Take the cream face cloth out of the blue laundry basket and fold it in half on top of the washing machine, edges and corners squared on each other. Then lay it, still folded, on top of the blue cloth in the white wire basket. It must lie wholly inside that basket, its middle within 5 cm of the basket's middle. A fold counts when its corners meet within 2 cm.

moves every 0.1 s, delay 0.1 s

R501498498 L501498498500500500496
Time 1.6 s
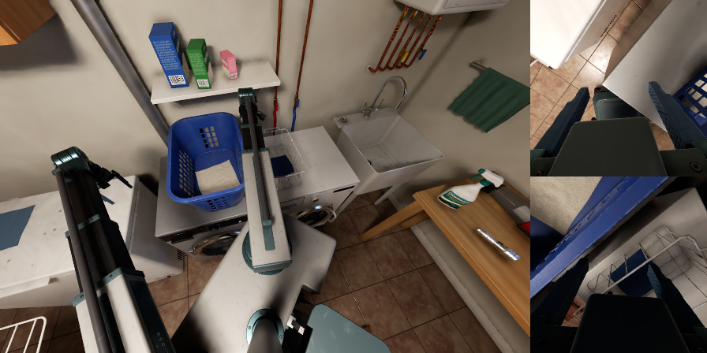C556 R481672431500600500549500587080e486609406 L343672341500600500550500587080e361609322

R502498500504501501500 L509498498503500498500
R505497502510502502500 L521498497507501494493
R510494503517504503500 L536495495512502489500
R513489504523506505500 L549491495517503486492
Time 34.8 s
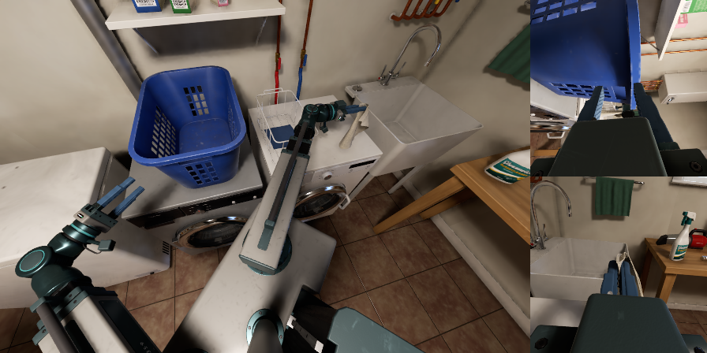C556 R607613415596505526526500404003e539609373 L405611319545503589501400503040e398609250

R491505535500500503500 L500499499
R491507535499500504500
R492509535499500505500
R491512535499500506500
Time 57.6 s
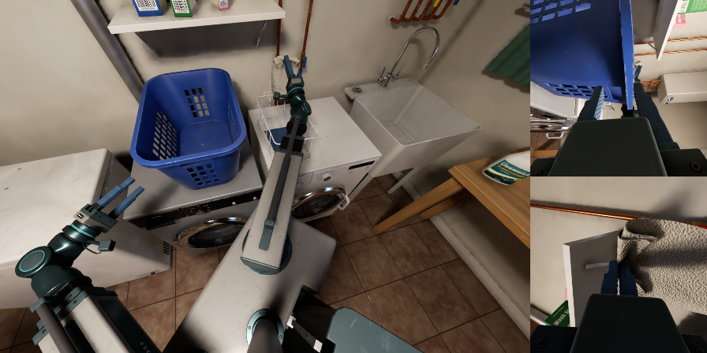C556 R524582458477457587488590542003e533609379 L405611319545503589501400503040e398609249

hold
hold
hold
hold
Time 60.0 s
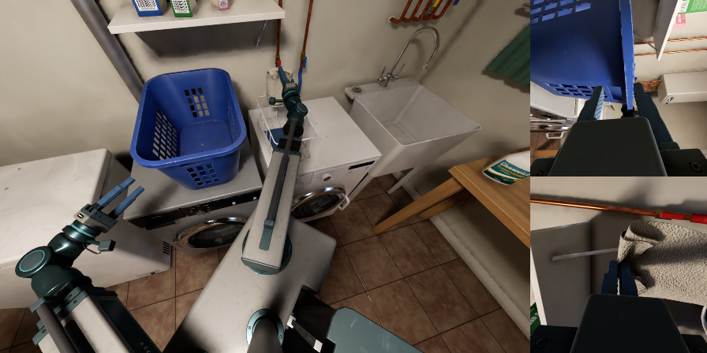C556 R519596460474479594495598520003e529609376 L405611319545503589501400503040e398609249

R499543506480500495500
R499543503480500495500
R500544501480500494500
R500543497480500494500
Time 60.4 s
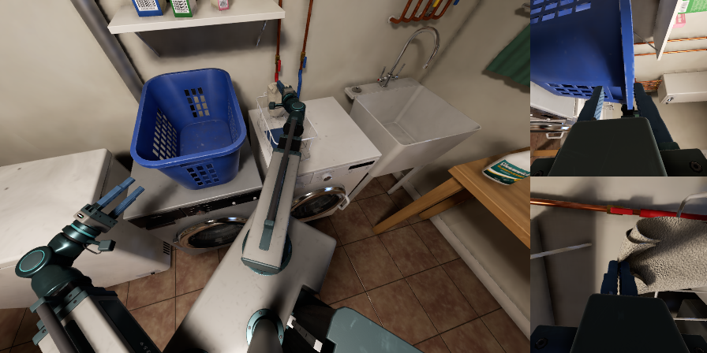C556 R518614462474507596502600493003e529609377 L405611319545503589501400503040e398609249

R502540492481500495500
R506533478484501496500
R511526463487501496500
R512523454488500497500
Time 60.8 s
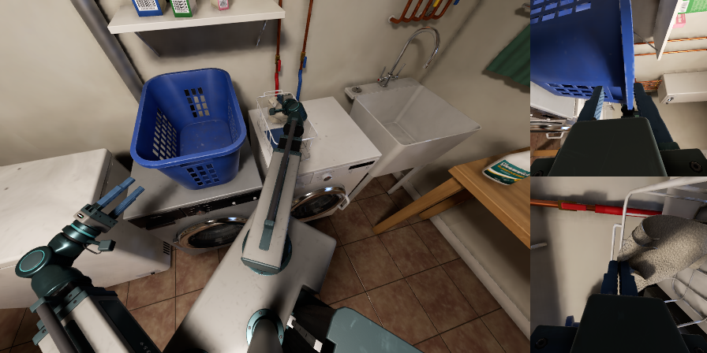C556 R520629456475531592508595470003e530609376 L405611319545503589501400503040e398609249

R513523454488500497500
R512527457486500496500
R511531459483500495500
R509532464482498497500
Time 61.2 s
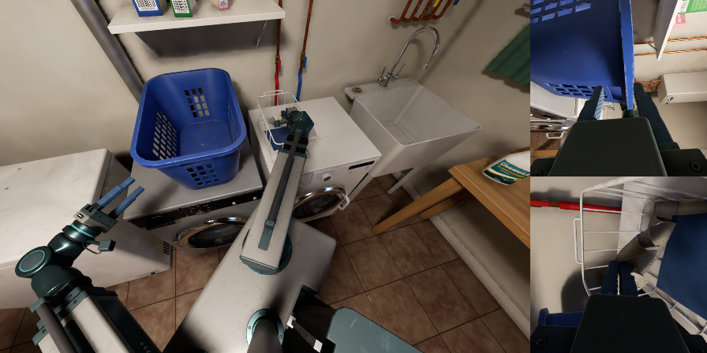C556 R525640438477548585513588453003e532609362 L405611319545503589501400503040e398609250

R508530468482496499500
R505526474482493502500
R504522479483492505500
R503519482482493506500
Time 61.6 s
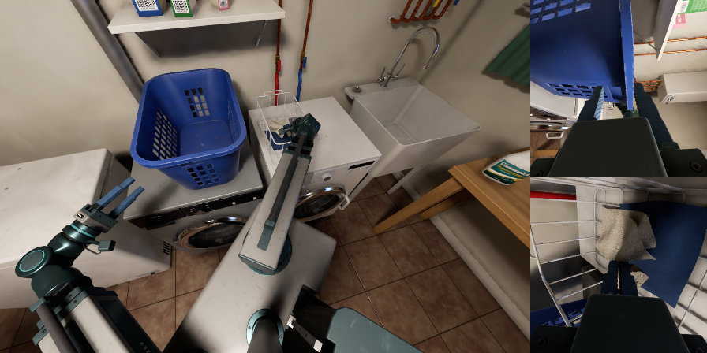C556 R528652426472567568517574434003e536609359 L405611319545503589501400503040e398609250

R504517482482494506500
R504516483481497506500
R504515485480499505500
R504515487480499502500
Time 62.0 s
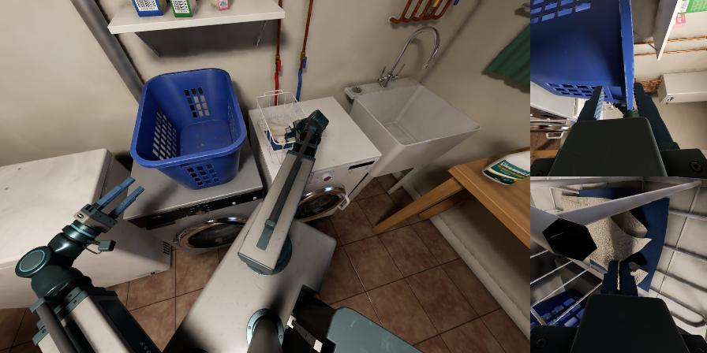C556 R530659419461579547516556419003e543609365 L405611319545503589501400503040e398609250

R504515489481497499500
R504512491484497497500
R504508493488498496500
R502504495493499497500
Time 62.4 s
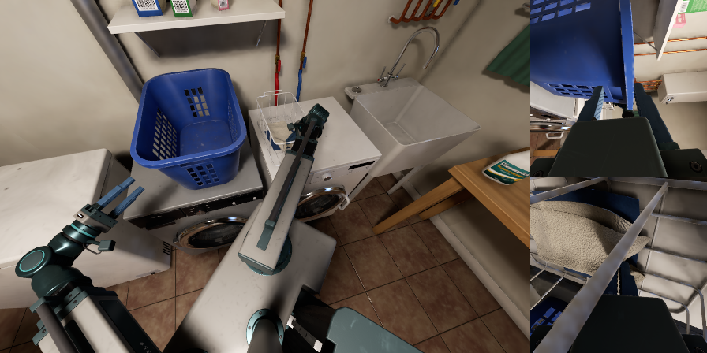C556 R531665415461589525519534408003e546609375 L405611319545503589501400503040e398609249

hold
hold
hold
hold
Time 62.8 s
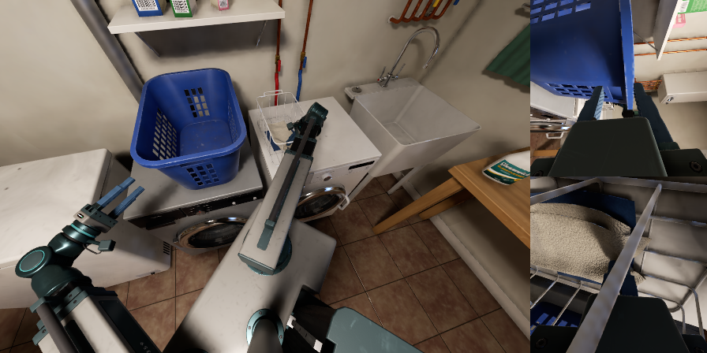C556 R532666414463590521520530407003e546609377 L405611319545503589501400503040e398609249

R500498500500500500533
hold
hold
hold
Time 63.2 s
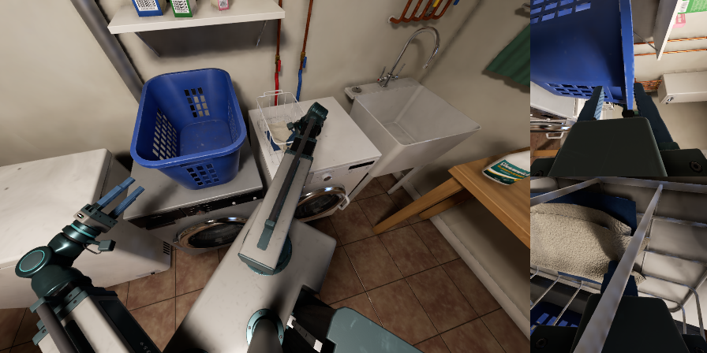C556 R532666414462590521520530407003e546609378 L405611319545503589501400503040e398609249

hold
hold
hold
R500498499
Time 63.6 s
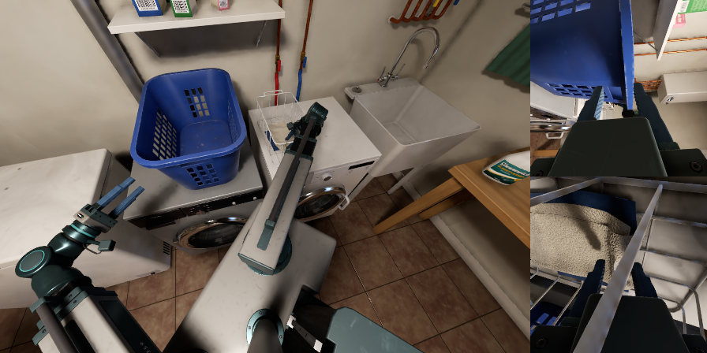C556 R532666414462590521520530407036e546609378 L405611319545503589501400503040e398609249

hold
hold
hold
R500494499e500496499 L500495499e500496500
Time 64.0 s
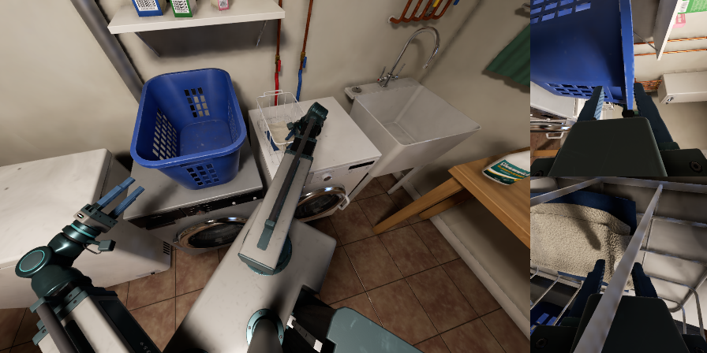C556 R532666414462590521520530407036e546609378 L405611319545503589501400503040e398609249

R500489499e500490499 L500490499e500490500
R500482499e500484499 L500483499e500484500
R500477499e501480499 L500478499e500480500
R500472499e502477499 L500473499e500477500
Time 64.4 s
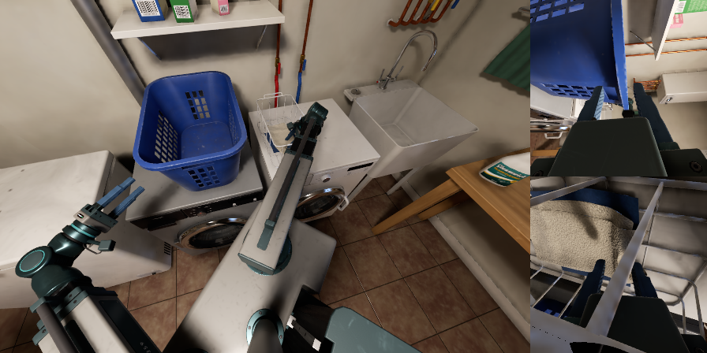C556 R532666414463590521520530407036e546610378 L406611319545503589501400503040e398610249

R500468499e503477497 L500469499e500477500
R500469499e503477498 L500470499e500477500
R500471499e501477499 L500473499e500477500
R500471499e500477499 L500473499e500477500
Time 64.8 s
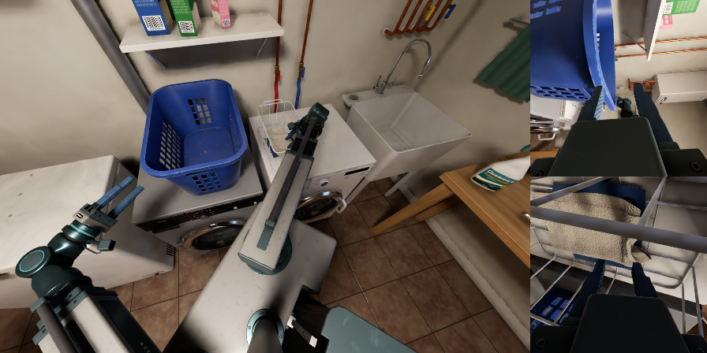C556 R532665414461590522520531407036e547610377 L406610319545502589501400502040e398610250

R500471499e500477499 L500474499e500477500
R500471499e500477499 L500474498e500477500
R500470499e501477499 L499473498e500477500
R500471499e500477499 L499474499e500477500
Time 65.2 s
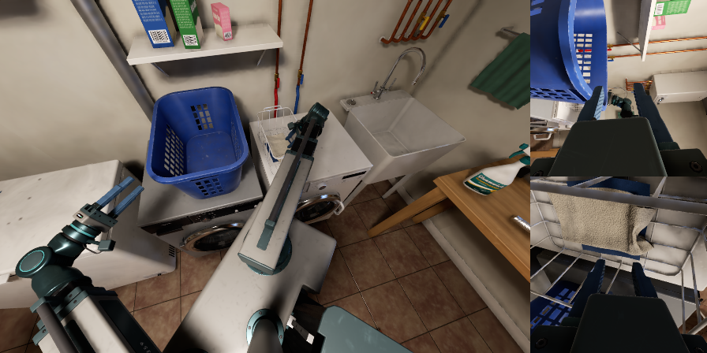C556 R532666414461590522520531407036e547610377 L406611319545502589501400502040e398610249

R500471499e500477499 L500474499e500477500
R499471499e500477500 L500474499e500477500
R499470499e500477499 L500473499e500477500
R500471499e500477499 L500474499e500477500
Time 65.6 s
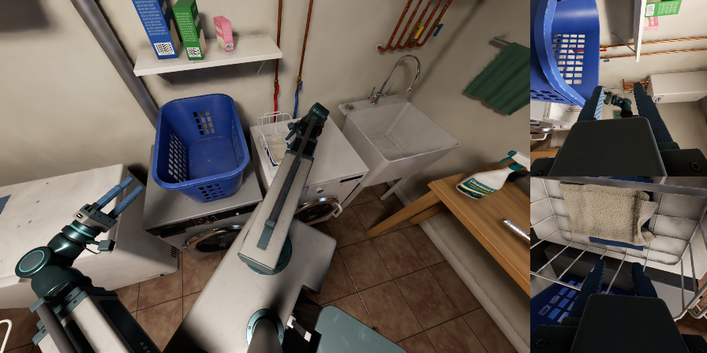C556 R532666414461590522520531407036e547610377 L405611319545502589501400502040e398610249

R500471499e501477500 L500474499e500477500
R500473499e499477500 L500476499e500477500
R500478499e497477502 L500480499e500477500
R500484499e498484501 L500487499e500484500
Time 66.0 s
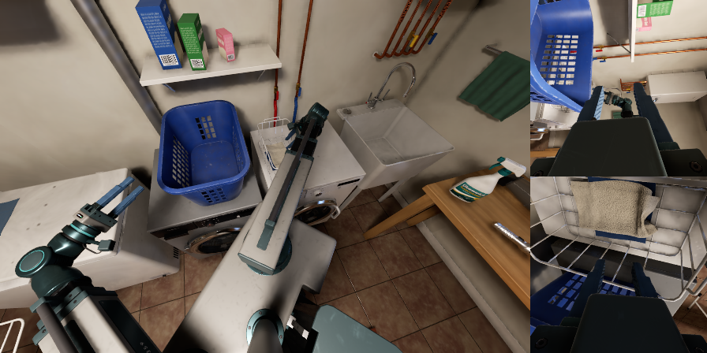C556 R532666414462590521520530407036e547610377 L405611319545503589501400502040e398610249

L500494498
hold
hold
hold
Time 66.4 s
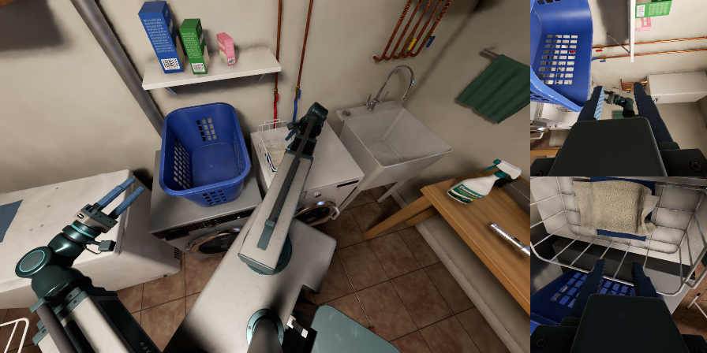C556 R532666414463590521520530407036e546609377 L406612319545504589501400503040e398609249

hold
hold
hold
hold
